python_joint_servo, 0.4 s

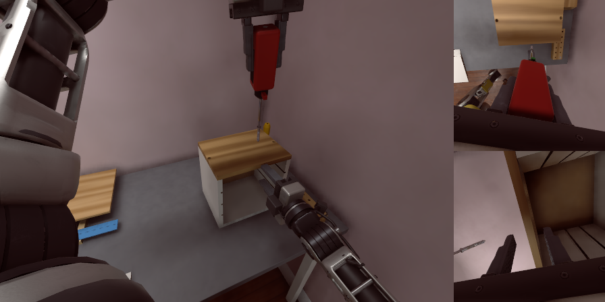R joints 40 1 -67 75 13 -2 -67, 488 225 993, 47 88 0, 0 0 -100, 45. L joints 136 42 -108 79 -60 104 83, 460 250 1288, 9 -5 -99, 72 -69 10, 42. Torso joints 471. Base. Head 39 35. Camera 109 55 1361, 64 51 -58, 63 -78 0
right.servo_j([0.689, 0.015, -1.169, 1.314, 0.224, -0.036, -1.163])
right.gripper.move(0.045)
left.servo_j([2.376, 0.730, -1.891, 1.376, -1.048, 1.815, 1.448])
left.gripper.move(0.042)
torso.move(0.471)
base.move(0.000, 0.000, 0.000)
head.move(0.679, 0.613)

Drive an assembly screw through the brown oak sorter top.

right.servo_j([0.689, 0.015, -1.168, 1.315, 0.224, -0.037, -1.164])
left.servo_j([2.431, 0.808, -1.939, 1.375, -1.038, 1.844, 1.676])
left.gripper.move(0.032)
head.move(0.677, 0.613)
